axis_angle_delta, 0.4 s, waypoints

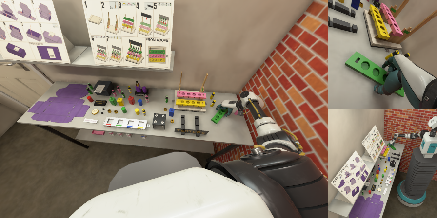R 395 -558 15, 0 0 -100, 86 51 0, 41, tips 15 8 124, 15 85 125, 6 44 74, -10 40 66, -22 39 60. Base. Head -14 55. Camera 61 -24 711, 55 -14 -82, -24 -97 0

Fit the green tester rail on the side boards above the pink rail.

position: -0.1 0.0 0.1; gripper: 4.1; thumb: 0.0 0.1 0.0; index: 0.0 -0.1 0.0; middle: 0.0 0.0 0.0; ring: 0.0 0.0 0.0; little: 0.1 0.0 0.0
base: 0.0 -0.1 0.0
